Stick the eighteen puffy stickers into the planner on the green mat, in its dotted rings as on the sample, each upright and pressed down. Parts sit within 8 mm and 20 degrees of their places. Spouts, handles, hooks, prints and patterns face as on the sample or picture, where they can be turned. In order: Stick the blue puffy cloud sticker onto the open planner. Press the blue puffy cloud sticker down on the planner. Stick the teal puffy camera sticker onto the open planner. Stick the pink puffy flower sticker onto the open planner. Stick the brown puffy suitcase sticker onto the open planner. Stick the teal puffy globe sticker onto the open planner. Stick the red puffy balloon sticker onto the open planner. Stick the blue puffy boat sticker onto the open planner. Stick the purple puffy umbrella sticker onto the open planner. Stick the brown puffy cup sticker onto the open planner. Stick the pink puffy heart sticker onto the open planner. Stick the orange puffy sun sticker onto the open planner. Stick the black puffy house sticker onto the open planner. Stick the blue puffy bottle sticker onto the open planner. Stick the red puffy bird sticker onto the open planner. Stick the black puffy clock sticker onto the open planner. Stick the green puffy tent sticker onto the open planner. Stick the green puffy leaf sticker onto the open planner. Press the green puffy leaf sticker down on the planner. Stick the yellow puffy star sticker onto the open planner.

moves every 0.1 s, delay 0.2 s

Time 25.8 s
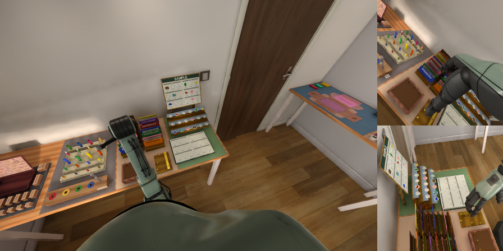C548 R425643345500600500443500582115t519487648i527625649m505626650r484626645e472654279

hold
B501500498
B502500491
B504500482
B506500472
R501500501 B509500464
B510500457
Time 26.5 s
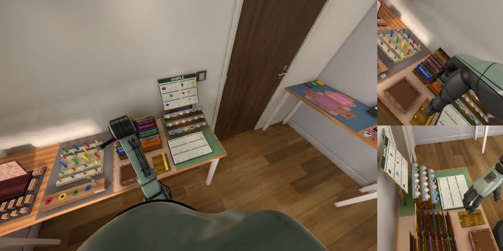C548 R425642345500600500443500582115t519487648i527625649m505626650r484626645e471654279

B512499451
R501500501 B513499445
B514499442
B515499439
B516499436
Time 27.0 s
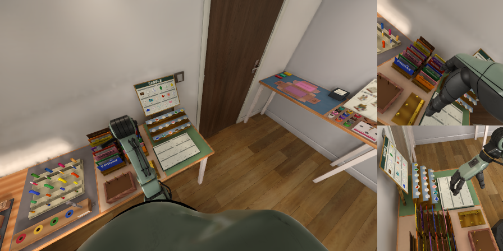C548 R425642345500600500443500582115t519487648i527625649m505626650r484626645e471654278

B515499435
B515499436
B515499438
B514499441
B513499445
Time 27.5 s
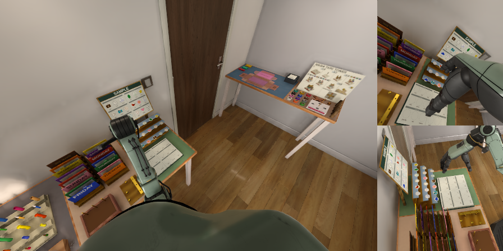C548 R425643345500600500443500582115t519487648i527625649m505626650r484626645e471654278

B512499451
B511499457
B509500464
R499500499 B507500472
B504500480
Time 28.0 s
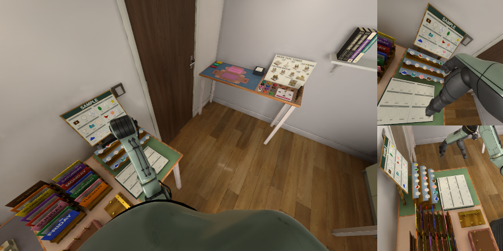C548 R425643345500600500443500582115t519487648i527625649m505626650r484626645e471654279

B502500489
hold
hold
R499500499
hold
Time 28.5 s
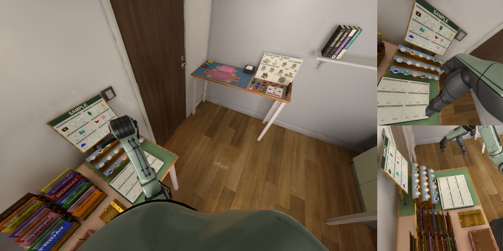C548 R425643345500600500443500582115t519487648i527625649m505626650r484626645e472654280

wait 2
Rm500499500
Ri498500500m500486501r500492501
Ri495500500m501449484r500462497
Ri493500499m502433456r502428468
Rm502449447r502437444
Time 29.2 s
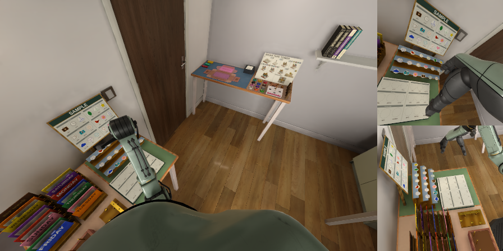C548 R424643345500600500443500582114t519487648i526625649m505616650r484620646e472654279

Rm502479462r504467442
Rr501493466
Rm500498492
Rm500500495r500500496
Rm500500496
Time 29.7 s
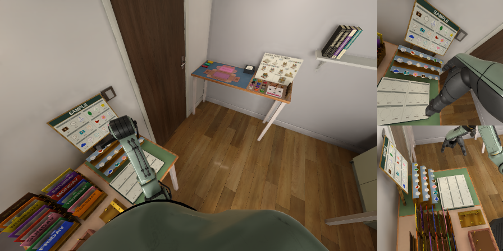C548 R424643345500600500443500582083t520487648i520625648m508553595r486549582e472654279

hold
hold
R497500501501496501500t500501501i500492502
R494500503502492503500t500505501i500489502
R492500505502489504500t500508501i500487501
R491500507502486505500t500510501i500489500
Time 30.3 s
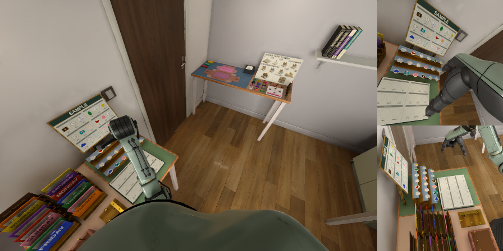C548 R424643345499600501441499581082t520487647i520623649m508553590r486549580e472654279

R489500507503484505500t500510501i500490500
R488500508503484506500i500490500
R488500508503483506500t500505499i500489500
R489500508504483506500t500503498i500489500
R489500507504484506500t500506499i500489500
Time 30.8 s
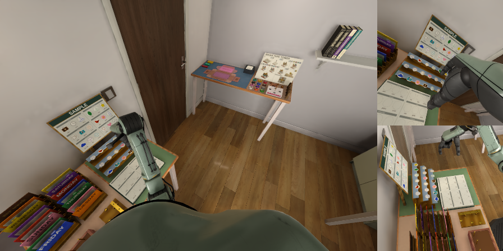C548 R418643349490599504422490562058t520501651i520604650m508553590r486549580e475654282

R489501507503484506500t500508500i500489500
R490500506502487505500t500510500i500489500
R493500505502490504500t499511500i500489500
R496500503501494502500t500511500i501489500
R498500501501497501500t500511500i501489500
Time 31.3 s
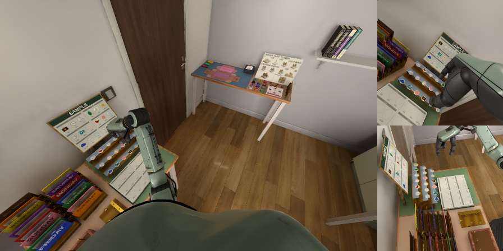C548 R411643353479598505409478535040t520510649i520586650m508552589r486549580e477652286

Rt500511500i501489500
Rt500511500i500495500
Rt500511500i500496500
Rt500511500
Rt500512500
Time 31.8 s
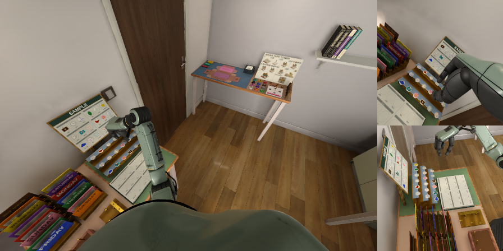C548 R410643354476597506407476529015t519528649i521570650m508552589r486549580e477652287

Rt501504499i501496499
R500500500t500501500i500500499
R500503500t500502500i500501500e500503500
R500509500t500506499i500496499e500509500
R500515500t501516495i502485495m500500497r500500497e500515500
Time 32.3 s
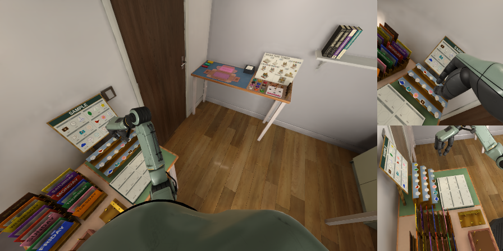C548 R410643354477597505407476529001t520539649i522567650m508552589r486549580e477652287

R500519500t500502500i500501500m500500501r500499500e500519500
R500524500m500500501e501522498
R500525500e501522498
R500522500e501521499
R500520500e500520500
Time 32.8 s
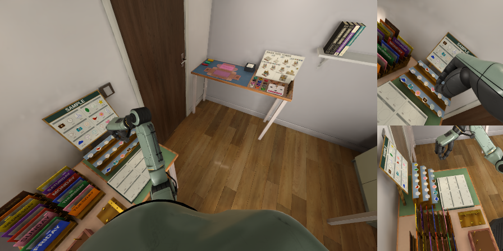C548 R410644354477597506407476529000t520545648i522566649m508552590r487548579e477652287

R500520500e500520500
R500520500e500520500
R500521500e500520500
R500519500e500520501
R500520500e500521500
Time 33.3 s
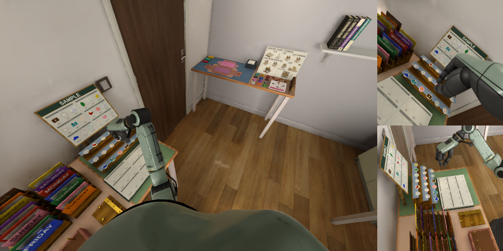C548 R410644354477597505407476529000t520544649i522568650m508553590r486548580e477652286

R500520500e500521500
R500520500e500520500
R500519500e500520500
R500519500e500520500
R500520500e500520500
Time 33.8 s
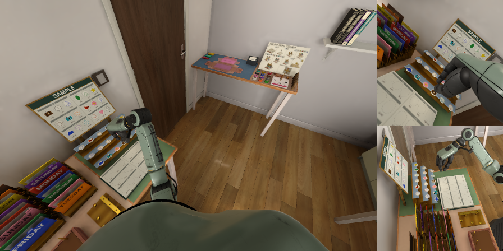C548 R410644354477597505407476529000t520544649i522568650m508553590r486548580e477652286

R500518500e500519501
R500513499e499517503
R500506499e499510503
R500501500
hold
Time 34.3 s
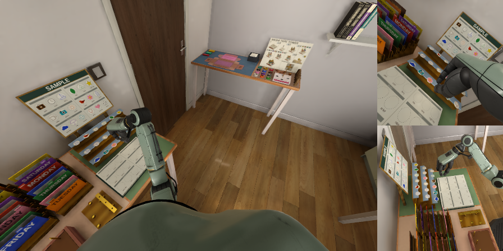C548 R410643354476597506407476529000t520544649i522568650m508553590r486548580e477652287

hold
hold
R499504494500500504500
R497509488501499508500
R494513482502498512500
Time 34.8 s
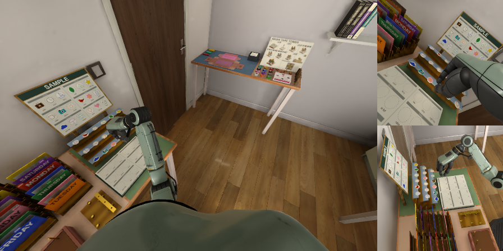C548 R410643354476597506408475529000t520544649i522568650m508553590r486548580e477652287

R491516479502498515500
R489519478502498517500
R486519479503497517500
R483519481503497517500
R481519482503497518500
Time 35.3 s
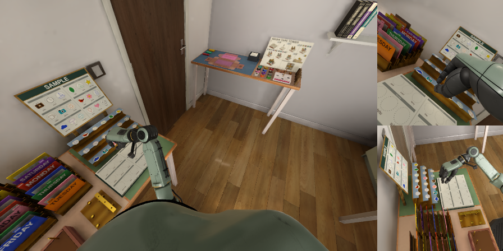C548 R404650343452587508416451524000t520544649i522568650m508553590r486548580e484660271

R479518484503497518500
R478516486502497517500
R478514490502498516500
R479512494502498514500
R479509497501499510500
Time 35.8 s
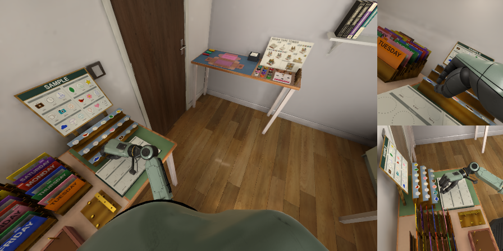C548 R392659335426567508435426517000t520544649i522568650m508553590r486548580e489665255

R481508499501499506500
R489505500
R496501500500500501500
hold
hold
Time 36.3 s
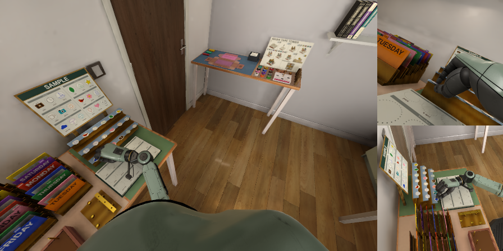C548 R383662334418556508445418514000t520544649i522568650m508553590r486548580e488665254

R499500499
R497499499
R496496500
R497494500
R497494500
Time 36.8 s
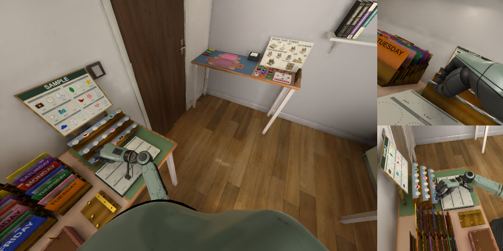C548 R382662333418556508445418514000t520543649i522568650m508553590r486548580e487665254

R498495500
R499493500t500503499
R500490499
R505487495500501497500t500503499
R512486489499502493500
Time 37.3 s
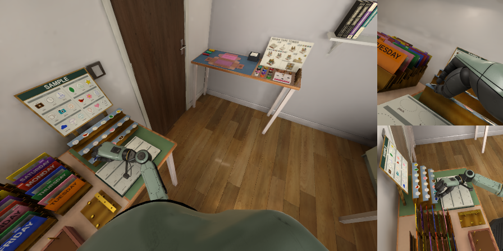C548 R381658333418556508445418514000t520543649i522568650m508553590r486548580e487665255

R522488479498503490500t500501500
R529493470497505487500
R532501465497505485500
R531509464497505484500t500499500
R530516465497505483500
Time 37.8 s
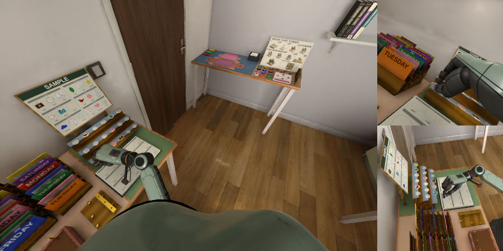C548 R392653323429570511433429521000t520545648i522568650m508553590r486548580e491666247

R527520467497505484500t500499501
R521519474497504487500
R515516482498502490500t500499501
R508509491
R502503497
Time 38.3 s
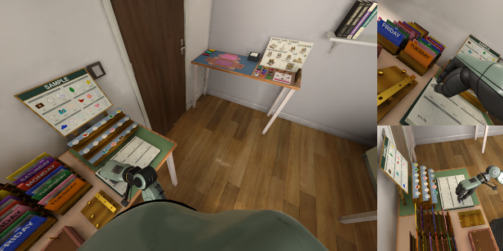C548 R407663306452587513419450531000t519544649i522568650m508553590r486548580e501666230

Rt500500499
hold
hold
hold
hold
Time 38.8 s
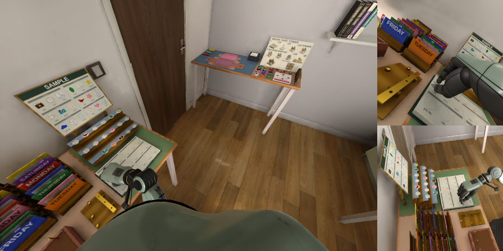C548 R409664305454588512417453531000t519544648i522568650m508553590r486548580e503666227

R506504499498500493500
R513508498496500487500
R514508499496500485500
R512507499496500484500
R510506499496500483500
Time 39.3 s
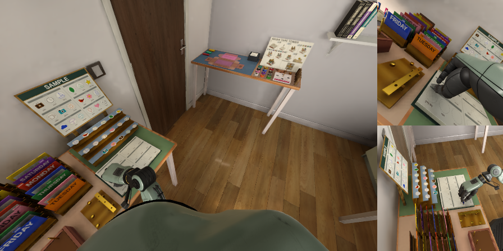C548 R413667304466593509412465532000t519543648i522568650m508553590r486548580e501666230

R508505499495500482500t500500501
R505504500495500484500
R501504500497500487500t500501500m500500499r500501499
R500503500498500492500
Rm500500498
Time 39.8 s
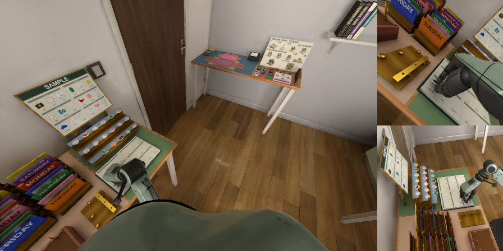C548 R418670303495600501406495534000t520544649i522569650m508553590r486548580e494666241

Rr500500499
R501503500500500499500i500499500
hold
hold
R502503499499500498500
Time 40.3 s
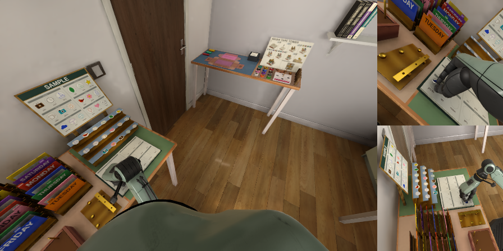C548 R418670303499600500406499535000t519544649i522569650m508553588r486549578e491666245

R503503499499500497500t500499500i500501500
R503503499t500495500i499504500m500500501r500500501
R504503499499499498500t500493500i499506500m500500502r500500502
R505500498t500494500i499506500
R505497497i499505500
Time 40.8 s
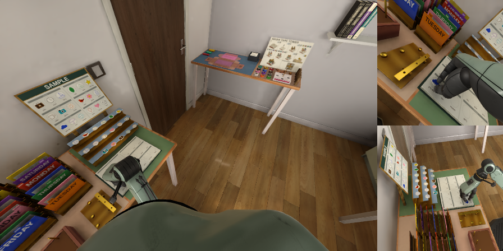C548 R420670303502600499406502535002t519541649i521571650m508553588r487549579e490666246

R505497497
R505499497i500501500
R503502498
R501504499
R500506500
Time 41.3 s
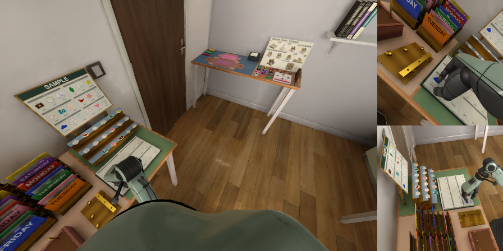C548 R422669301503600499406503534009t519537649i521577650m508553590r486549580e491666245

R500506500
hold
hold
R500497500500500503500t500504500i500499501
R499489502501499509500t500505500i500498501
